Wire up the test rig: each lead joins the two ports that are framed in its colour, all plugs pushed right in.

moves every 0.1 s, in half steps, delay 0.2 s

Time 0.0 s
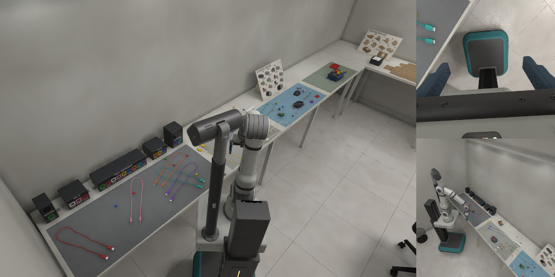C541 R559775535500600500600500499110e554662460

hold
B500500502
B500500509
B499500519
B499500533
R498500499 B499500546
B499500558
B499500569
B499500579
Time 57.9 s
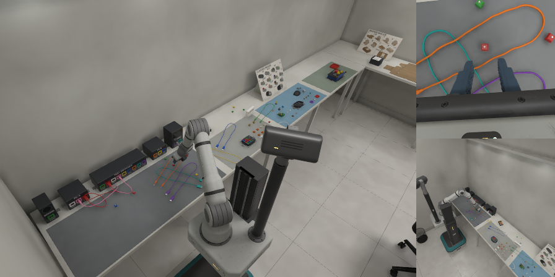C541 R461832570470591530571500571036e497703502

R471550524500512500500
R468558527500514500491
R477556522500512500500
R487546514500508500500
R495530506
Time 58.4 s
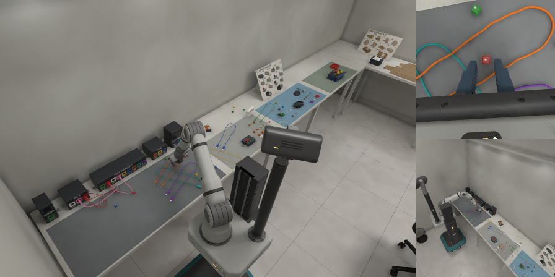C541 R455842575473591533577500564025e492712507

R497516503
hold
R500502500
hold
R501500498500500500484
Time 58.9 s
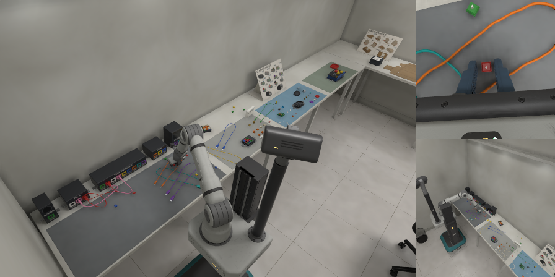C541 R454848576473591533578500563025e489718510

hold
hold
hold
hold
hold
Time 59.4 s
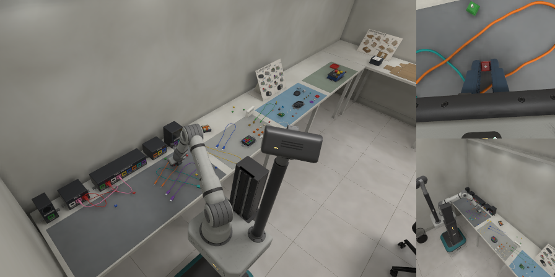C541 R454848576473591533578500563014e490718510

R500500500500500500495
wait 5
R499478502
R496452505
R484428515500498500500
R473418525500496500500
R463412538500496500500
R455414545500496500500
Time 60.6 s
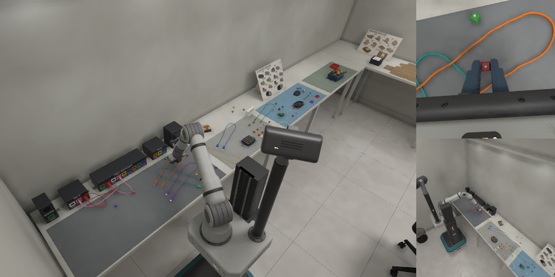C541 R452838578473590533577500563014e490711506

R447420553500494500500
R440432558500494500500
R434458566500492500500
R431484569502492501500
R435516565502492501500
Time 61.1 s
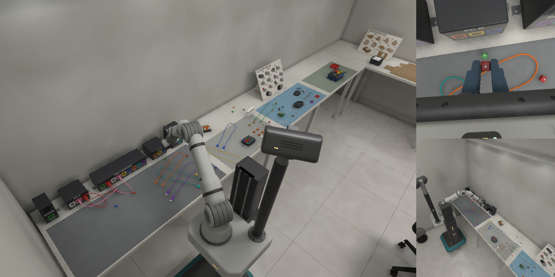C541 R440819589472591531575500567014e488710504

R444536554502494501500
R467548533
R484546515
R497530503
R500514500
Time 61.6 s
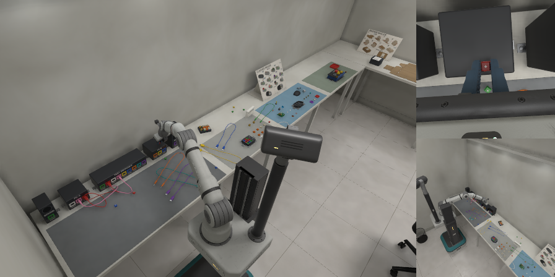C541 R426824604470591530571500571014e481732512

R500506500
hold
hold
hold
R501500498500500500510
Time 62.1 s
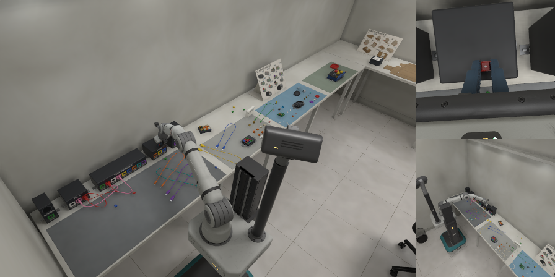C541 R425827604470590530571500571014e481734512

R500500500500500500507
R500500500
hold
R502490496500498500500
R505470494
R508462482500488500500
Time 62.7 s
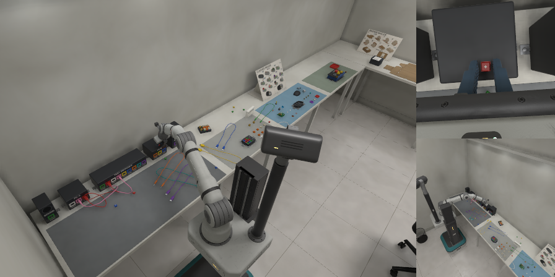C541 R425827604470590530570500571021e481733512

R510468463500470500500
R513486442498454499500
R517500429498442499503
R518508422500436500500
R519512421500434500500
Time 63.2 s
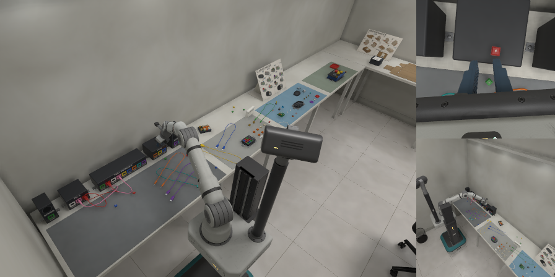C541 R428821595464591522552500586021e484723510

R519516421500434500500
R520518419498434499500
R522516420498434499500
R522516420501434498500
R523518421501434498503
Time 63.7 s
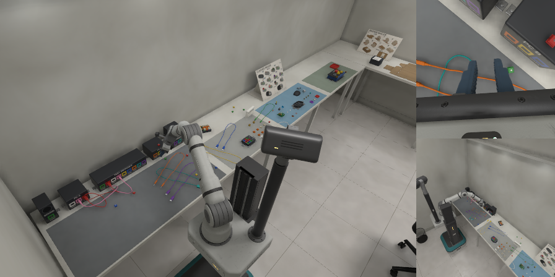C541 R434825573458590496490500600024e488716508

R523518421500434500500
R523516421498434499504
R523514421498434499500
R524514423500436500500
R525516426500438500500
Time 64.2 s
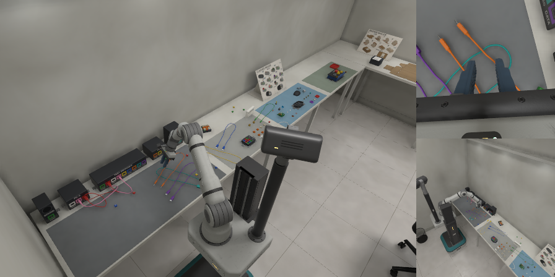C541 R440829552467591474436499577028e488713506

R523514436499446497500
R516510450499458497500
R512506470500474500500
R506502487500488500500
hold
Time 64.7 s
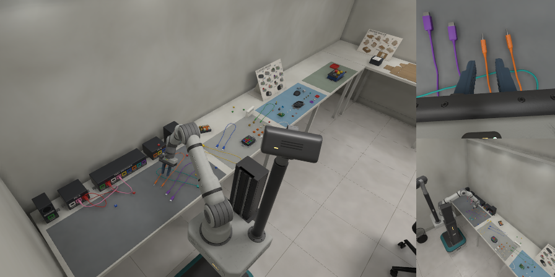C541 R445833537481591463410500544028e485711504

hold
hold
R495516491
R488534483500500500495
R481552474
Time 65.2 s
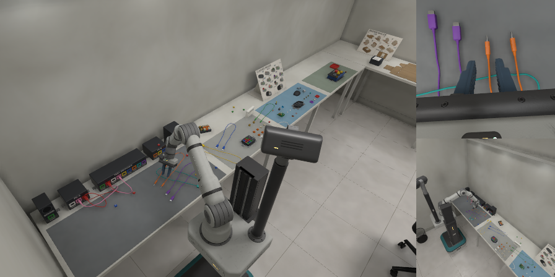C541 R445833537482591462410500543028e485711503

R479560470500500500493
R485558475
R491550485
R496532494
R498518499
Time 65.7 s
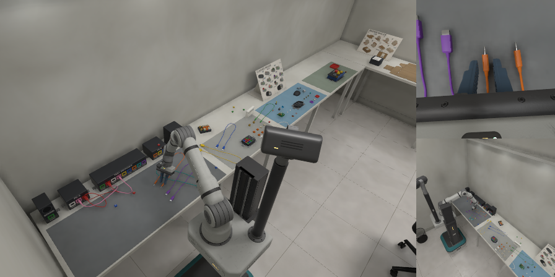C541 R441847531482591462410500543021e479720505

hold
hold
R500504500500500500478
hold
hold
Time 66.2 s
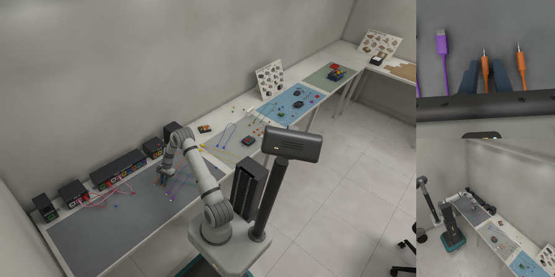C541 R441849530482591462410500543021e479721506

hold
hold
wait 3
R496480498499506502500
R495454496499512502500
R491426491500524500500
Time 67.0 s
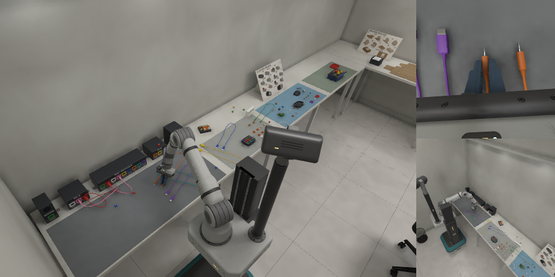C541 R441849530482591462410500543009e479720506

R486410487500538500500
R479398484500550500500
R478394481500558500500
R478394481500562500500
R478398485500564500500
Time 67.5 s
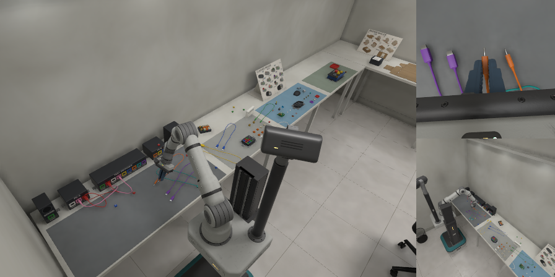C541 R437828528471591470427499569009e484700494

R478410499498566499500
R479426512498564499500
R482450534500564500500
R485470552500564500500
R489496576499564502500
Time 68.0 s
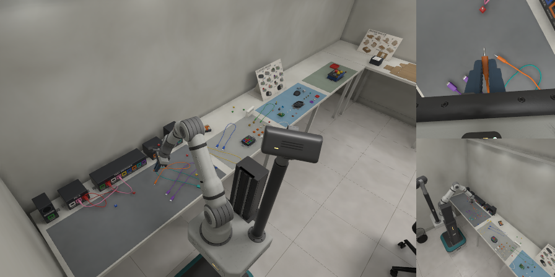C541 R432805527460591490477500597009e490684479

R489518594500562500500
R494538603500556500500
R496548604502550501500
R501554604502546501500
R501558602500542500500
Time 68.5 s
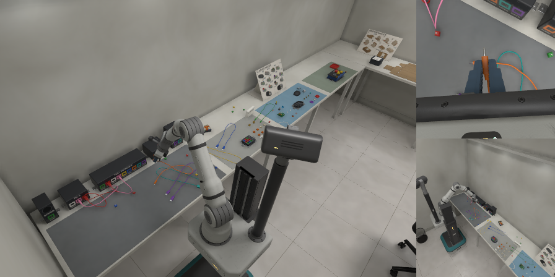C541 R429808549460591512530501595009e487691487

R499558597500538500500
R500560590500536500500
R498560581503532499500
R498562567503526499500
R494564550500518500500
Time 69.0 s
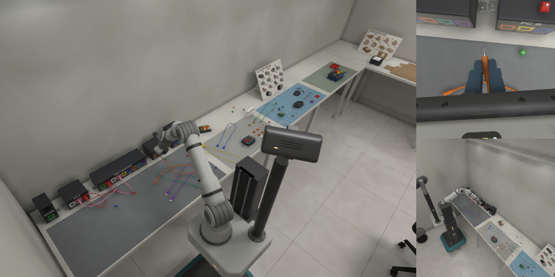C541 R429823574467591525562501579009e482709501

R495564535500512500500
R494556522
R496546509
R497526503
hold
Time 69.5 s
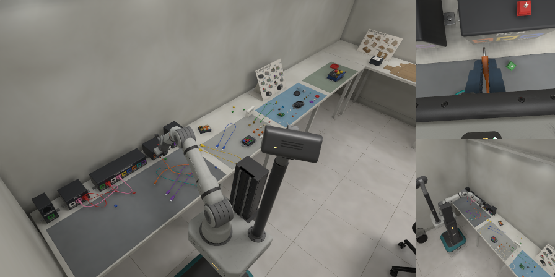C541 R428838584471591529571501570009e479724507

R500500500
R501500498
hold
R498502499
R496502498
R496502500
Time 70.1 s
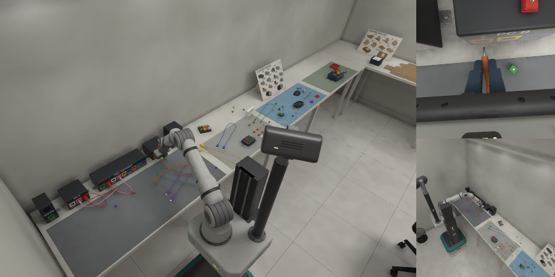C541 R428841584470591529571500571009e479725508

R495500502
R496500505
R493500506
R493498506
R493500506
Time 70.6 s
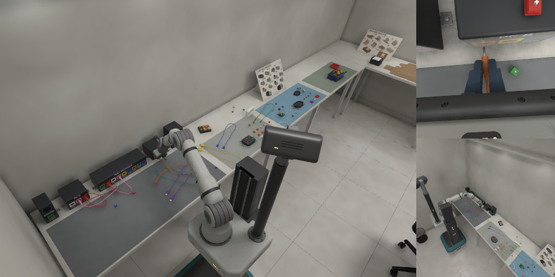C541 R426841585470591529571500571009e478726508

R495500506
R495500506502500501500
R496500505
hold
hold
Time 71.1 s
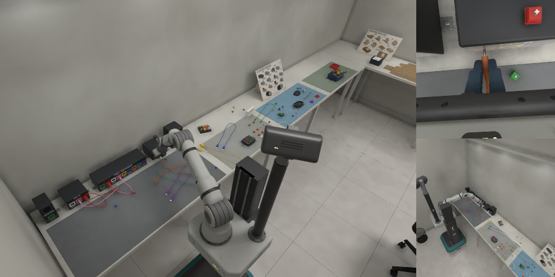C541 R425841586470591529571500571009e477727508

R493500506
R489500510
R488500512
R488502512503500503500
R484502515
R480504519505500504500
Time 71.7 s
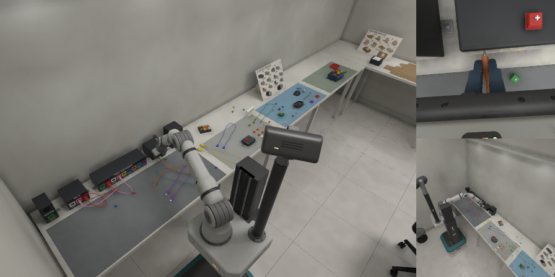C541 R424841587471591529571500571009e477729509

hold
R488502512
R492502507502500501500
R497500503500500500500
R499500502
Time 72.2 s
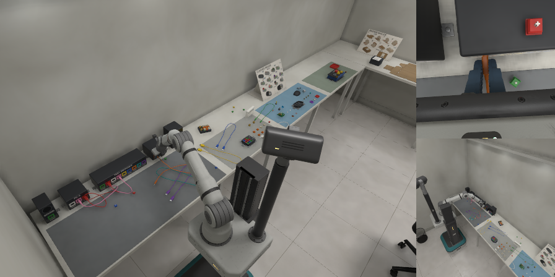C541 R423841588470591530571500571009e477730509

hold
hold
R500498500
R500498500500500500510
hold
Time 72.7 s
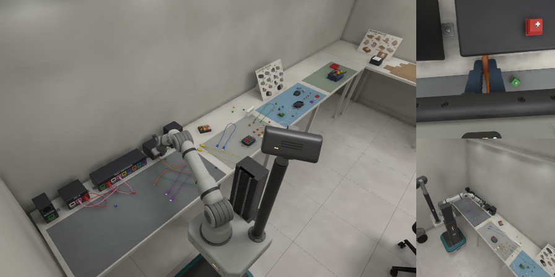C541 R423841588470591529571500571009e477729509

hold
hold
R501496498
R504478495
R508458488500498500500
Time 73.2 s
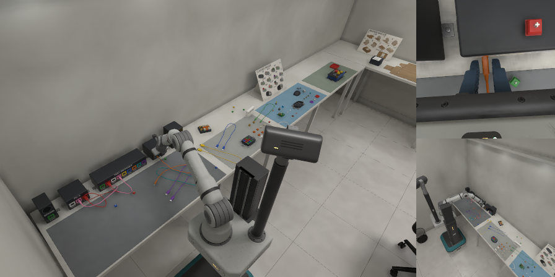C541 R423841588470591529571501571019e477729509

R516448470501484498500
R525452450499466497503
R531466433498450499500
R532484422500442500505
R532498420500438500500
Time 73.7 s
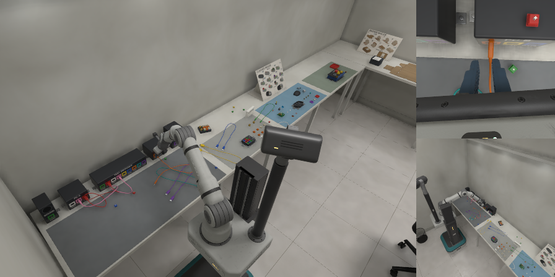C541 R427831581466591524558500581019e480719505

R532502420500436500500
R532504420500434500500
R533506418500436500505
R533506418498436499500
R534506421498436499500
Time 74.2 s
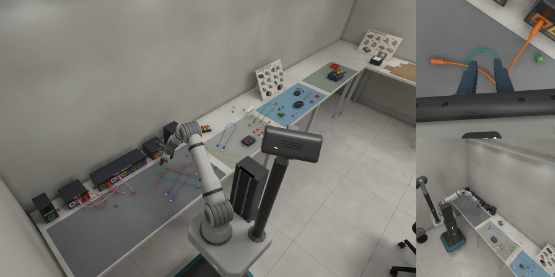C541 R436830558458591501501499600029e488707502

R536506422500436500500
R537506420500436500504
R537504420498436499500
R536506422498436499500
R537504425500438500500
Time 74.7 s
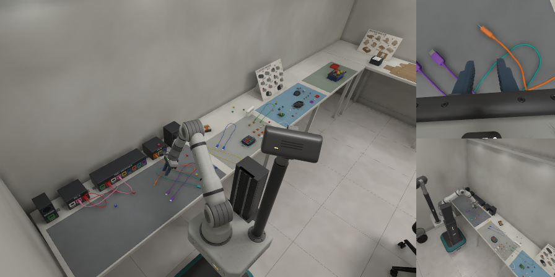C541 R446832537464591478447500585033e490704501

R535504428500442500503
R529502443498454499500
R520504461498468499500
R511502481500482500500
hold
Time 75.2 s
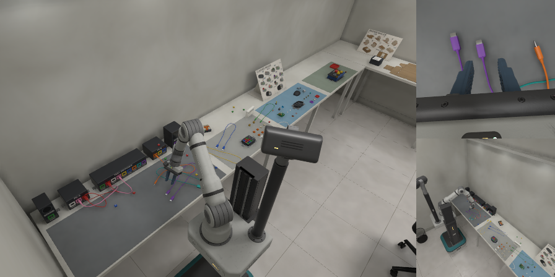C541 R453833522477591465416500555036e489702498

hold
hold
R494516493500500500497
R489534486500496500493
R485552480501494498500
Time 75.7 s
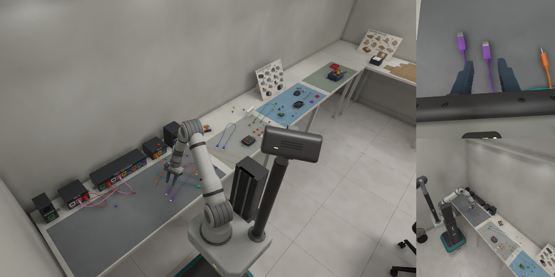C541 R454833520478591464413499550036e489701498

R483560479501494498500
R489558482500494500500
R493546490
R497530497
R498516499500500500500
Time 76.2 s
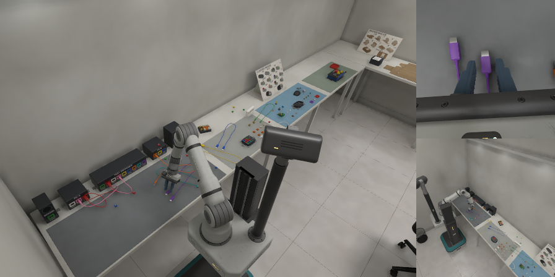C541 R451847516481591463411500546029e482711502

R500506500
hold
hold
R500504500500500500471
hold
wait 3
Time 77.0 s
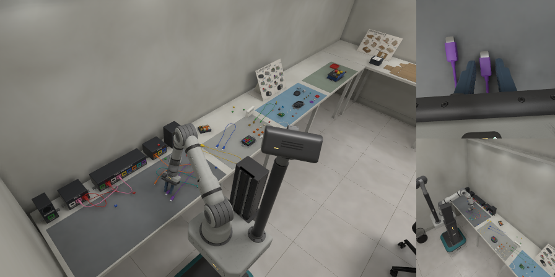C541 R451849515481591462411500546029e482713503

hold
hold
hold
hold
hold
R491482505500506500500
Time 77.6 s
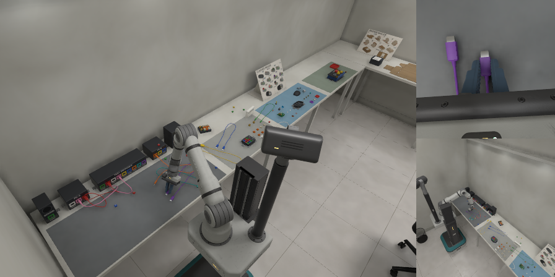C541 R451849515481591462411500545015e482713503

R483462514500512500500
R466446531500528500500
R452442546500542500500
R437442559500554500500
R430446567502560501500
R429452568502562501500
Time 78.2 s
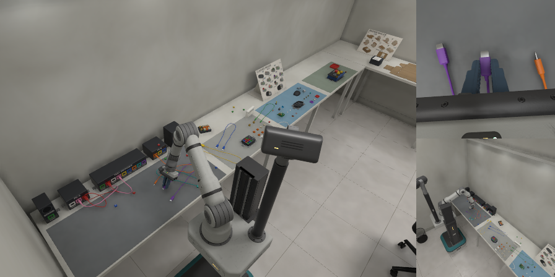C541 R445840521475591466421500561015e483707500

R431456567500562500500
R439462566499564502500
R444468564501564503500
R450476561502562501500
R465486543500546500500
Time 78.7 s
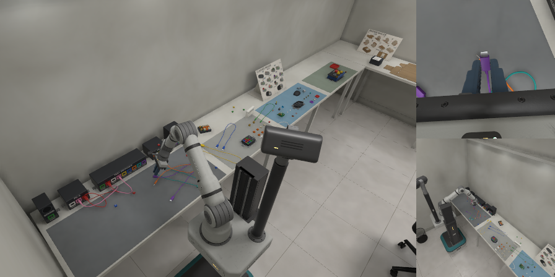C541 R426827540460591487470501595004e481704496

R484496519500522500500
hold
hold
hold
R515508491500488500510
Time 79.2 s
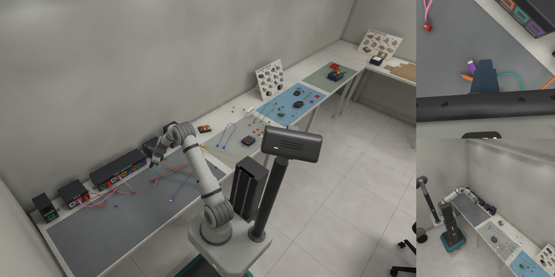C541 R420825547458591498496500600000e479704495

R531518481500476500527
R547528471500466500500
R555534466500460500535
R550530468500462500500
R537522477500472500500
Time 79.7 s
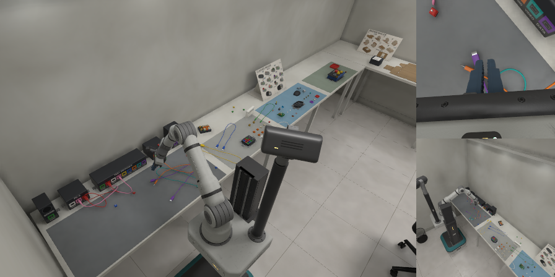C541 R427829543459591491478500598014e482705498

R518510489500484500500
R507504494
hold
R500500500
R497502501500500500495
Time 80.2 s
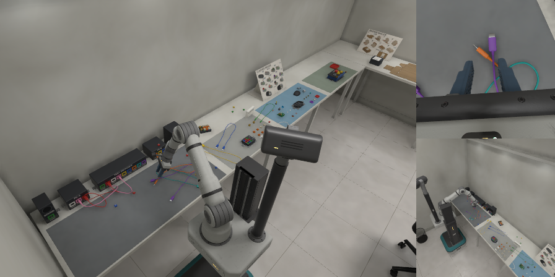C541 R433833539461591484461500592036e484706499

R485512500
R470526499500502500486
R455544497
R448554498500502500500
R459554499
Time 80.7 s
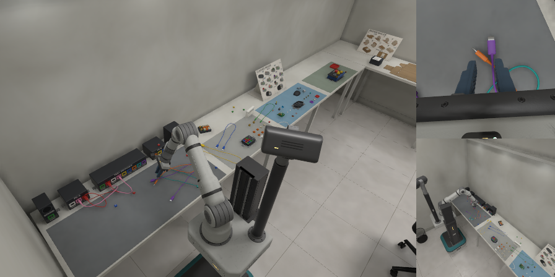C541 R429836539461591484462500592022e480711500

R474544499
R492530498
R498516499
R500506500
hold
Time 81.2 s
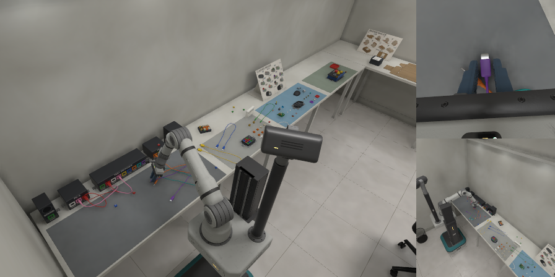C541 R422847539461591484462500593022e475719503

hold
R500500500500500500478
hold
hold
hold
hold
